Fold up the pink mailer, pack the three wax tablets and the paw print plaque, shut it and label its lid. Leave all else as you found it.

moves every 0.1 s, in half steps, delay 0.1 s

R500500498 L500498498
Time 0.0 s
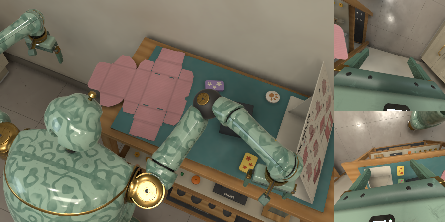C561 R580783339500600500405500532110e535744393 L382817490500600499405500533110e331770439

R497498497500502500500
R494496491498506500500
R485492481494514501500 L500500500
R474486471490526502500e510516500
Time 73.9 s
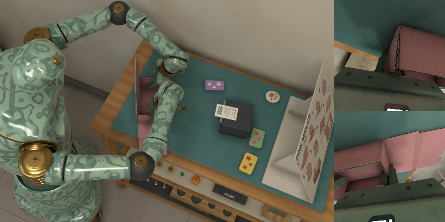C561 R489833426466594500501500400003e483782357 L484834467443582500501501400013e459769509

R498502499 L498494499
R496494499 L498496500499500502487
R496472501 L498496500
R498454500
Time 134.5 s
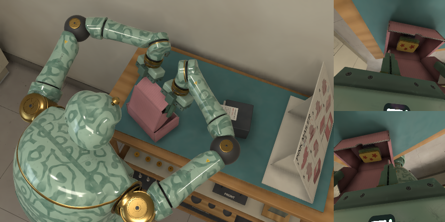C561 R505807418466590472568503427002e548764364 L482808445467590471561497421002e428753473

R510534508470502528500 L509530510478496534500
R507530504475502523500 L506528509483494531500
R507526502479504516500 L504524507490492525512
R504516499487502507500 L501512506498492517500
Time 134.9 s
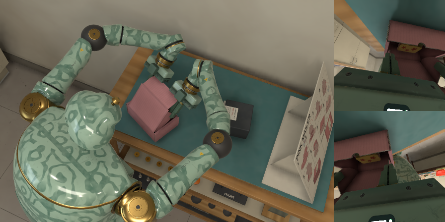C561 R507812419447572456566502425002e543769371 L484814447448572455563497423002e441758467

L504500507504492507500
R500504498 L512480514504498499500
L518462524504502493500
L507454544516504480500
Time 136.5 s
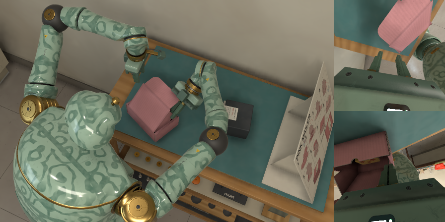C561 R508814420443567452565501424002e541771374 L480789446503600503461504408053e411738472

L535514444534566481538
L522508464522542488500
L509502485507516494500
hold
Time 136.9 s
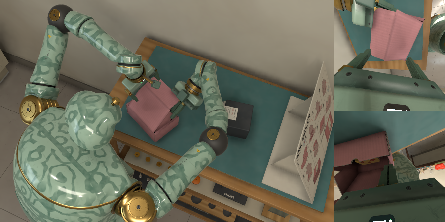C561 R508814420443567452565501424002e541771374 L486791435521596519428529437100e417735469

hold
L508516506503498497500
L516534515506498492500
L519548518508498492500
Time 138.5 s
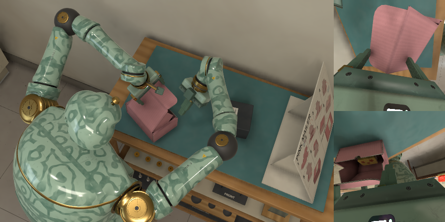C561 R517807418454583469563506423000e549764362 L491803439525594522429533438100e420742471

R447546484576536522500
R449538492560528518500
R468530498530514511500
R488524501 L498506500497500503500
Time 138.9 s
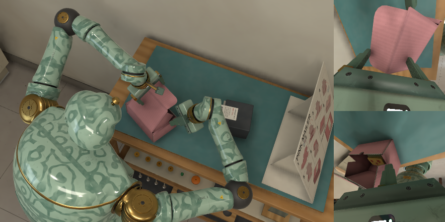C561 R508817414443579521541551424000e559790334 L491803438525594522429533438100e420742472

R496520501 L496514499494500508500
R498518499 L495518497492500508500
L498520499494500508489
L498518499494500508500
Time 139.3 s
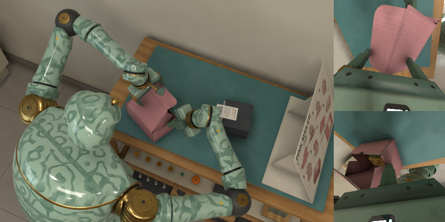C561 R507819414441576526539555426000e559793332 L490805438521596518428528437100e421743472

L495514497491500513480
L492512494487500516500
L492512492485500516489
L490508492485500514500
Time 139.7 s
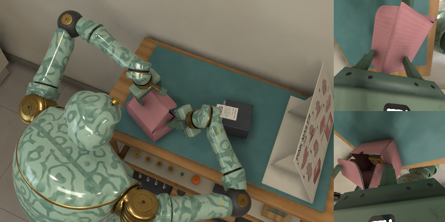C561 R507819414441576526539556426000e559793332 L489808437513598512426518436079e423745472

L489508490488498511487
L492510492489498513500
L497512497487500516490
L500518502483500521493
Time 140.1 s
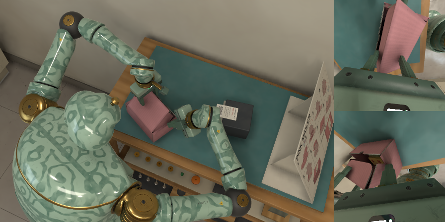C561 R507819414441576526539555426000e559793332 L487810436504600504425506434056e424747473

L508524508479500524500
L509526510481500521500
L511524510487500514504
L511522512
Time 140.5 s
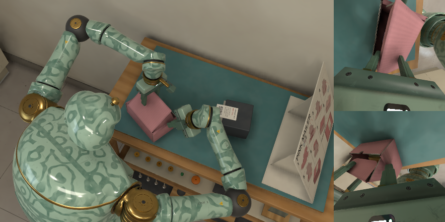C561 R507819414441576526539556426000e559793332 L488813436488599490425485435050e428751472

L509520510502500500497
L514518513512498489500
L519516520523498476523
L522514521522500474500
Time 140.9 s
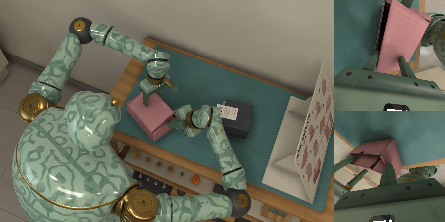C561 R507819414441576526539556426000e559793332 L490817438488599489426483435055e430753472

L519516518515500484527
R501506498 L514518513
R507486494 L508520508503500497500
R524458488491498490500 L503516503
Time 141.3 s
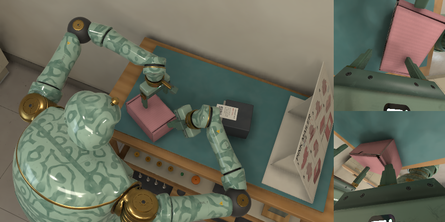C561 R507819414441576526539555426000e559793332 L494820441499600499425498434093e429753473

R546434478484492477500 L502514501
R563422470478488470500
R567424463476488469500
R570424460474488469500 L501496504
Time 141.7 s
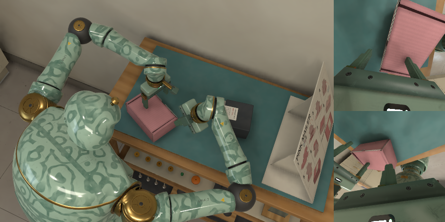C561 R515808410450585516548543423000e561780333 L494821441498600498425498434093e429754473

R570426458474488469500 L500470502
R551444467480490476500 L502444501
R522472480 L500432498
L500450498
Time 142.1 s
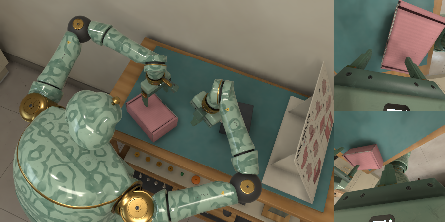C561 R528793402468595499560519423000e560761334 L494815442499600499425499434092e429751472

R500500500498500499500 L500476500
hold
hold
hold
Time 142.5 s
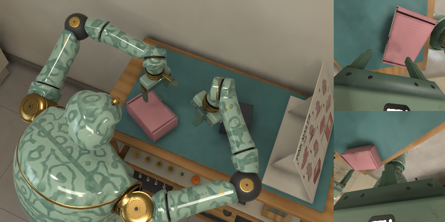C561 R529793401469595496561517423000e560760334 L494809442500600500425500434092e428747471

hold
R477494483502500483500 L527498493495466489460
R455486468504498466500 L557496488490432476460
R442480459506498457500 L570496484484414471460
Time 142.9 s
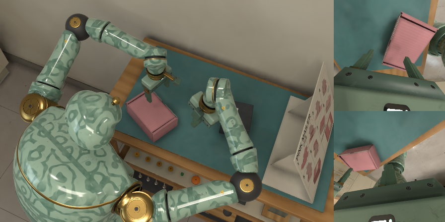C561 R526792399477597497562513423000e560759334 L498809441505600498436502423069e428748471

R447482462504500460500 L570496484479416472478
R467488475504500474500 L572496484473416474500
L570494484471418474500
R500500498500500500500 L572494484465418476500
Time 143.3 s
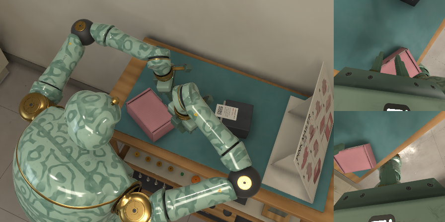C561 R517789393500600501564500423000e558752334 L512808437526596492491495401032e431755472

L573494486461418477500
L570494484457422478500
L570494484453424477500
L572496484447426478500
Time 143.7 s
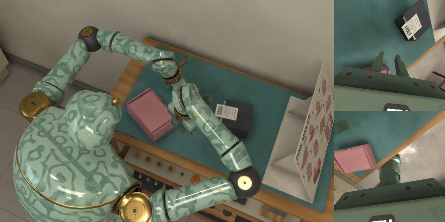C561 R518789393500600500564500423000e558752334 L527807434546588487543466416032e436764472

L571496486446428481500
L570494484442432482500
L566494485442440482500
L543496489462462487500
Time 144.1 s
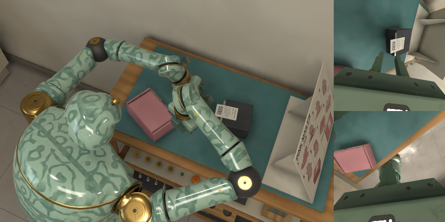C561 R518789393500600500564500423000e558752334 L542806431564575483568435466032e441776469

L516498496484484496500
L500498498498496499500
hold
L500500500
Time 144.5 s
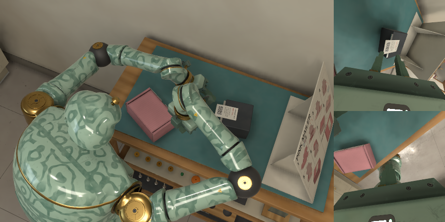C561 R518789393500600500564500423000e558752335 L546806430568571482569429482032e443781468

hold
L501504498
L509530496
L521554493500498500500
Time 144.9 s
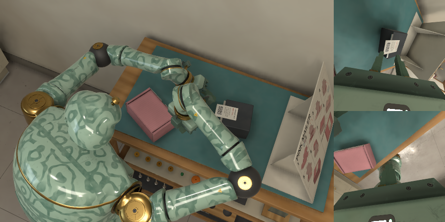C561 R518789393500600500564500423000e558752334 L546807430568571482568429482032e443782468

L531558492
L532542490
L531524492
L529510493
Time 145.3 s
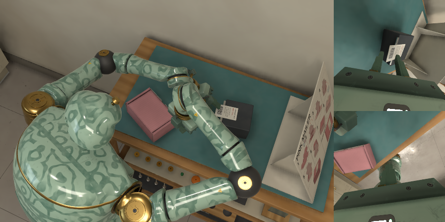C561 R518789393500600500564500423000e558752335 L553818428568571483569430483032e447788464

L521502495
L512500497
L504498499
hold
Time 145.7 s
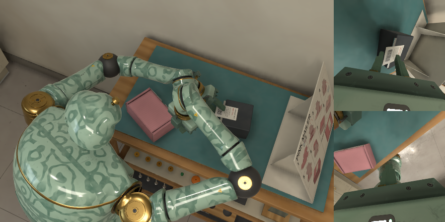C561 R518789393500600500564500423000e558752335 L556819428568571483569430483032e450788460

hold
L500498498500500500468
hold
L500496498
L504508499
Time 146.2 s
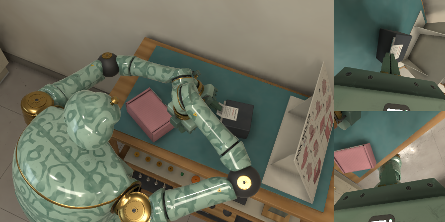C561 R517789393500600500564500423000e558752335 L556817428569570483568429483000e450788461

L502510501
L502508501
L500504500
L500500500
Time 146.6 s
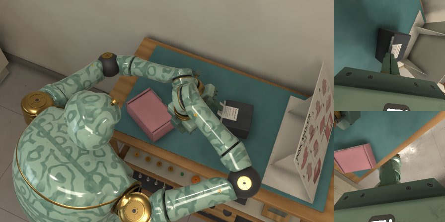C561 R517789393500600500564500423000e558752334 L556816427569570483568429483000e450787461

L500494500
L498482500
L496466501
L492450500
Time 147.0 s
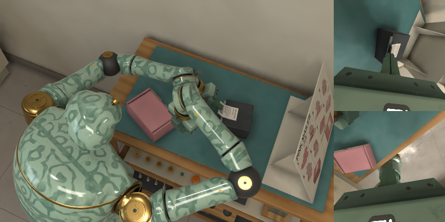C561 R518789393500600500564500423000e558752334 L556814428568571483569429483000e451786461

L488430501
L480414503
L482424502
L490458500
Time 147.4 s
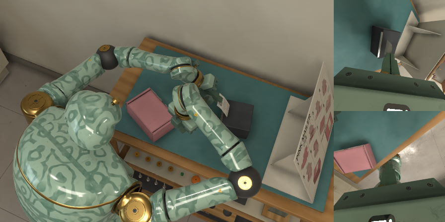C561 R518789393500600500564500423000e558752335 L554799428569571483569429483000e450778462

hold
hold
hold
L490470500515522511500
